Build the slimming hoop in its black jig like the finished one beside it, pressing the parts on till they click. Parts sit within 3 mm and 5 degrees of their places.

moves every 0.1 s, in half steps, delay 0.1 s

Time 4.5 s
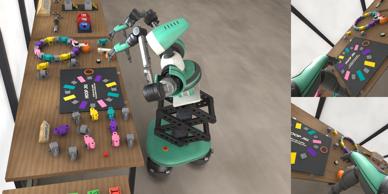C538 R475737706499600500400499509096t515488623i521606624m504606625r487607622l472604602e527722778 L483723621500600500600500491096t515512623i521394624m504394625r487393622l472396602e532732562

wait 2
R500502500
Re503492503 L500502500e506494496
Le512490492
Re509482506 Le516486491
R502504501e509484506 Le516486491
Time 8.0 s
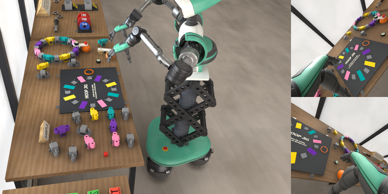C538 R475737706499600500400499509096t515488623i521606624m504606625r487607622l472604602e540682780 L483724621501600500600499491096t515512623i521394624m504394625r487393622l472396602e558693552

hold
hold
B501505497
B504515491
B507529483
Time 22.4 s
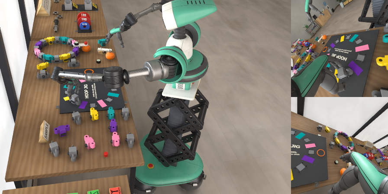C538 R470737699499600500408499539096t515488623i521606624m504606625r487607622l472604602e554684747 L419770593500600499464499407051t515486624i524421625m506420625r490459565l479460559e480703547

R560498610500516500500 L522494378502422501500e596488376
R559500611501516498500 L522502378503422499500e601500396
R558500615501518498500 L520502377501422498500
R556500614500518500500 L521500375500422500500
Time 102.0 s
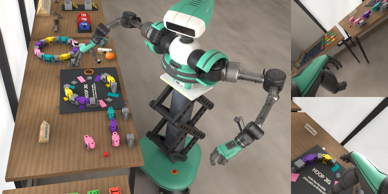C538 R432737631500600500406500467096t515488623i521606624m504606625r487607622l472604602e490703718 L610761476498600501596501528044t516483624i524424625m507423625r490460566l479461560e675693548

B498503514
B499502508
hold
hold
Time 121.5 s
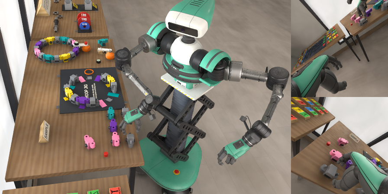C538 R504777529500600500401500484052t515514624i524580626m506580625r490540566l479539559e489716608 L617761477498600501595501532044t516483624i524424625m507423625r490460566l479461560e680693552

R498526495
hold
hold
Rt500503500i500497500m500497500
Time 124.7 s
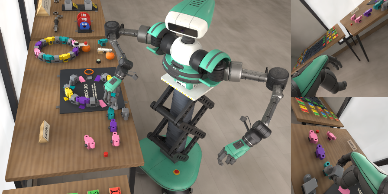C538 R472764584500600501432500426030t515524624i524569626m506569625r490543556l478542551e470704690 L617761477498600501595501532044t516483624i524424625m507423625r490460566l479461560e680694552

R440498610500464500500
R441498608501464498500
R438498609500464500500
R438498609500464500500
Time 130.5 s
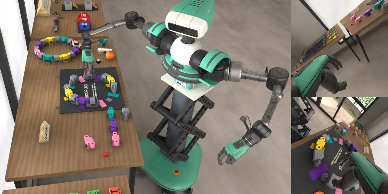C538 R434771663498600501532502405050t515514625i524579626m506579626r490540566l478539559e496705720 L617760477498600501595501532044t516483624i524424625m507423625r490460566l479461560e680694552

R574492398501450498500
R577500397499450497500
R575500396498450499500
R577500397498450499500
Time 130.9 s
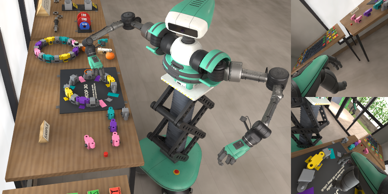C538 R449769641498600501564502423052t515513625i524580626m506580626r490540566l479539560e490704716 L617761477498600501595501532044t516483624i524424625m507423625r490460566l479461560e680694552

R577500397499450497500
R575500396499450497500
R575500396501450498500e439490414
R575500396500450500500e441488398
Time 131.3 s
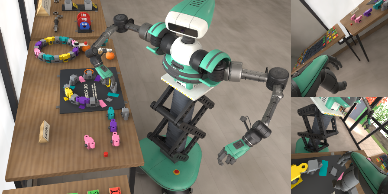C538 R465769619499600501588501452052t515513625i524580626m506580626r490540566l479539560e478704703 L617761477498600501595501532044t516483624i524424625m507423625r490460566l479461560e680694552

R575500396498450499500e448490387
R577502397499450497500e456498377
R574500398501452498500e467500371
R574500398500452500500e481502363
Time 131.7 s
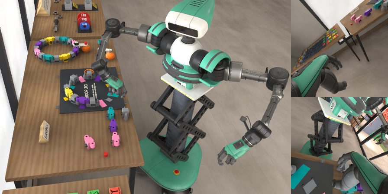C538 R482769597499600501599501487052t515513625i524580626m506580626r490540566l479539560e467702679 L617761477498600501595501532044t516483624i524424625m507423625r490460566l479461560e680693552

R570504403498454499500e494504367
R554516427498464499500e504510392
R535526454498476499500e507514428
R515520478
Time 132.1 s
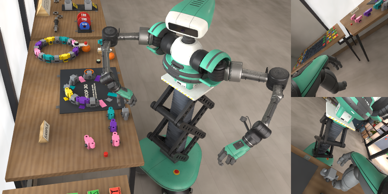C538 R495772579500600501599500517052t515513625i524580626m506580626r490540566l479539560e465703652 L617761476498600501595501532044t516483624i524424625m507423625r490460566l479461560e680693552

hold
hold
R501498503500500500500
hold
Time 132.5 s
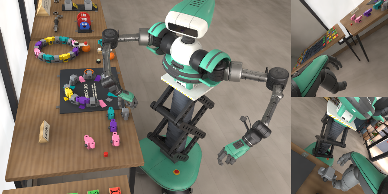C538 R496773577500600501598500519052t515513625i524580626m506580626r490540566l479539560e466704648 L617761477498600501595501532044t516483624i524424625m507423625r490460566l479461560e680693552

hold
hold
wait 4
R499500502
hold
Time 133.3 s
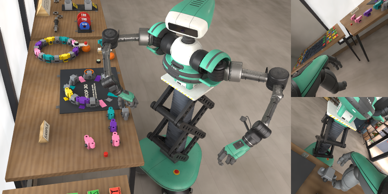C538 R496773577500600501598500520052t515513625i524580626m506580626r490540566l479539560e466704648 L617761477498600501595501532044t516483624i524424625m507423625r490460566l479461560e680694552

hold
hold
R494518510500502500500
R488538521498502499500
R488546519498502499500
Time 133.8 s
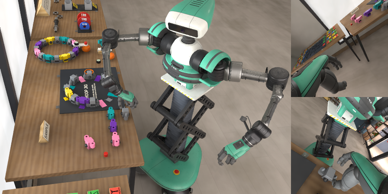C538 R496775578500600501598500519052t515513625i524580626m506580626r490540566l479539560e465705649 L617761476498600501595501532044t516483624i524424625m507423625r490460566l479461560e680693552

R494540509
R499524502
hold
hold
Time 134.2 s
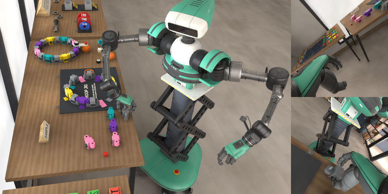C538 R494783581500600500598500518052t515513625i524580626m506580626r490540566l479539560e465709650 L617761477498600501595501532044t516483624i524424625m507423625r490460566l479461560e680694552

Rt500504500i500497500m500497500
Rt500509500i500491500m500491500
Rt500512500i500487500m500488500
Rt500511500i500486500m500487500
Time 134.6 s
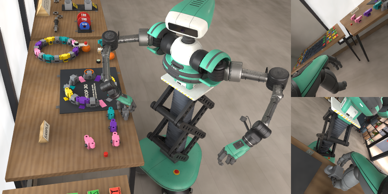C538 R494783580500600500598500518044t515517625i524577626m506577626r490540566l479539560e465709650 L617761477498600501595501532044t516483624i524424625m507423625r490460566l479461560e680693552

Rt500511500m500488500
Rt501508498i499496498m500498498r500500499l500500499
Rt502518495i498494497m499496496r500500497l500500497
Rt503525492i498490496m499492495l501500497
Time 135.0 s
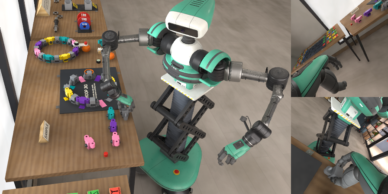C538 R494783580500600500598500518032t515522625i524568626m507569626r490540566l478539559e465709650 L617761477498600501595501532044t516483624i524424625m507423625r490460566l479461560e680694552

Rt502523493r500500497
Rt502523493i498485496m500488496r500500497l501501498
Rr500500497l501500498
Rr500500497l500500498
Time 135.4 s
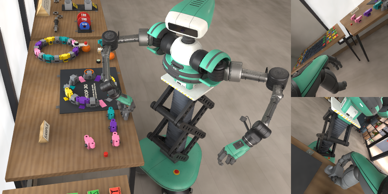C538 R494783580500600500598500518030t515524624i524569626m506569625r490540562l479540556e465709650 L617761477498600501595501532044t516483624i524424625m507423625r490460566l479461560e680694552

Rr500500497l500500498
R500496500
R500474500i499486497r500501498l500501498
R497448503500502500500e497472512
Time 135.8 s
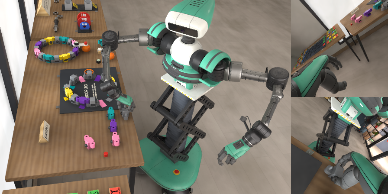C538 R494783580500600500598500518030t515523624i523569626m506569625r490540559l479540553e465709650 L617761477498600501595501532044t516483624i524424625m507423625r490460566l479461560e680694552

R486422518500510500500e494460536
R473410537502522501500r499501499l500501499e495460567
R449432564503540499500e500476603
R429464584501554498500e512488629
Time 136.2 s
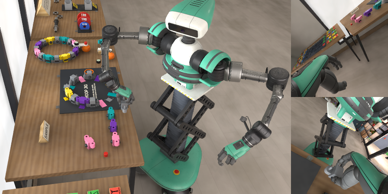C538 R491768584500600500599500510030t515523624i524568626m507569625r490541557l479541552e464702658 L617761476498600501595501532044t516483624i524424625m507423625r490460566l479461560e680694552

R422490596503560497500r500501499e524500636
R420500595503560499500e535504625
R427520587503556499500
R438538575503548499500
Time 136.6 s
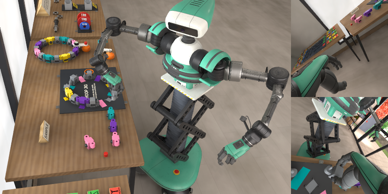C538 R475764603501600501595499469030t515523624i524568626m507569625r490542556l478542551e469701686 L617761477498600501595501532044t516483624i524424625m507423625r490460566l479461560e680693552

R461552545503530499500
R485554518500512500500
R497534501
hold
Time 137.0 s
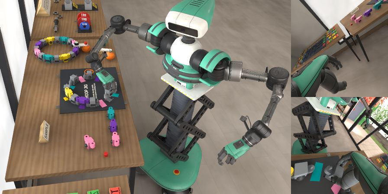C538 R466774614502600501585498447030t515523624i524568626m507569625r490542556l478542551e474704696 L617761477498600501595501532044t516483624i524424625m507423625r490460566l479461560e680693552

hold
hold
hold
R500500500
hold
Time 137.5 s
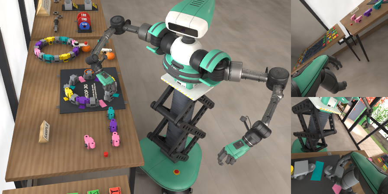C538 R466775614502600501585499448030t515523624i524568626m507569625r490542556l478542551e474704696 L617761477498600501595501532044t516483624i524424625m507423625r490460566l479461560e680693552

hold
R503502499502504501500
R503506499503508499500
R502510501
R502514501
